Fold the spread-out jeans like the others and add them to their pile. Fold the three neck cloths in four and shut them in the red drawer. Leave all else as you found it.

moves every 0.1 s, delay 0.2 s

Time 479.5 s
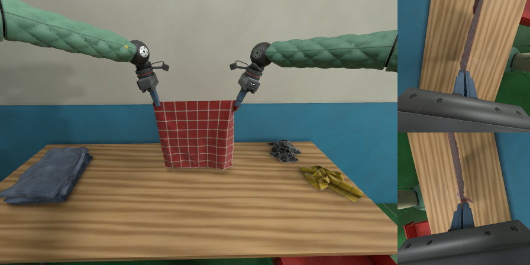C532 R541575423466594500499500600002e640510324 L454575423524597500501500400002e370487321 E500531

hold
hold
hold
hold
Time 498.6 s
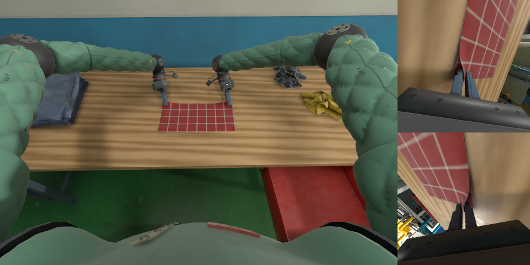C555 R543670415528578444499559581008e597561361 L453671414518580442501441419007e381564353 E500554

hold
R500499500500500500503 L500499500500500500503
R500499503 L500498503
R501498508 L501498508
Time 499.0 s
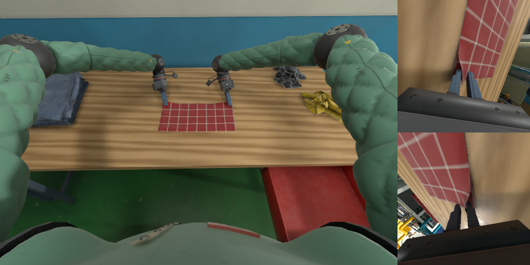C555 R543670415528578444499559581014e597561361 L453670414518579442500441419014e381564353 E500554

R501495512 L501495512
R501491514500500500503 L500491514501500500503
R501486515 L500485516
R500484514 L501484514
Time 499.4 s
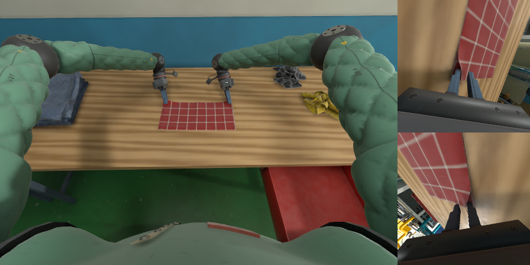C555 R543670418528578444499559581017e595562361 L454670418518579442500441419017e384565354 E500554

R500490507 L501489507500500501500
R501497500
hold
hold
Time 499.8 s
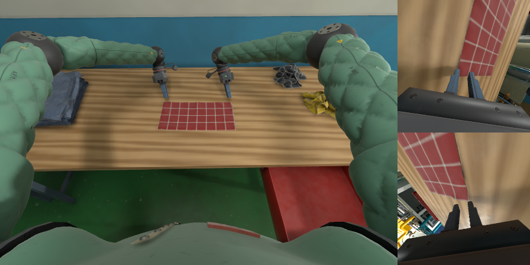C555 R542665424528578444499559581020e592561362 L454665423518580442501441419020e387563355 E500554

R500496498503503500500e491502502 L500497500501500500503
R500492495505507499506e498497501 L501494501503500501506
R499487492507510498500e507495498 L501490502505501501500
R497486490509513498509e512496497 L501489502505501501504
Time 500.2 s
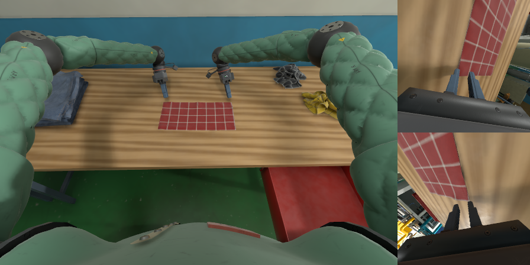C555 R542664423527579445502557582020e593560362 L453665424517580443501442419026e387563355 E500554

R497485489511514498500e514492497 L501489503505501502500
R496486488510514497504e512491496 L502490503506501502504
R495487488510515497500e510491497 L501490503506501502500
R494488488510515498504 L501490503506501502504
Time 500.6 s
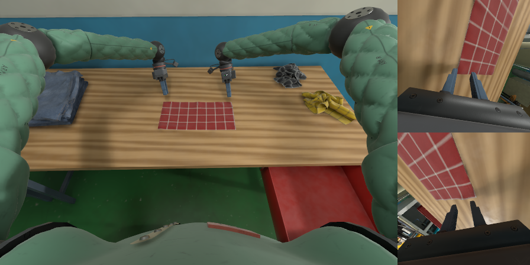C555 R541658420520586452521544587034e602551360 L454660426515585449501449414034e384558355 E500554

R493490486510515498500 L501492501506501502500
R493487486510514497504 L501489503506500502504
R493489485510514497500 L501491502506500501500
R493491485510515498503e504490498 L501492501506501501503
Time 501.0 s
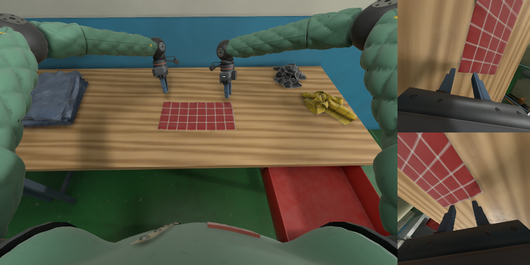C555 R538654414514592462542529586042e611545356 L454657427512590457501457410042e383553354 E500554

R492493484510515498500 L501491501506501502500
R491493484509515498503 L502492501505501502503
R490495482507516499500 L502494500504501501500
R489494482506516499500 L501493500504500501500
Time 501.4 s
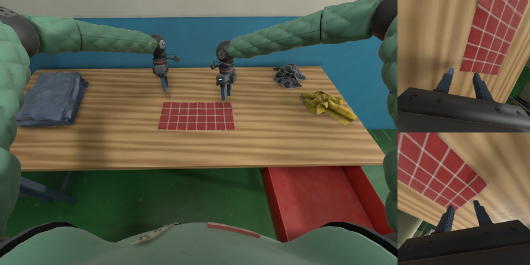C555 R534651408510596474561514578048e616537353 L455654428509593465501465406048e381549354 E500554

R486495480506517500500 L501493500505500501500
R484494479505518500505e497497501 L502493499505500501505
R483495477505518500500e494495502 L502493499504500501500
R482495477505517500500e492495503 L501493499504500500500
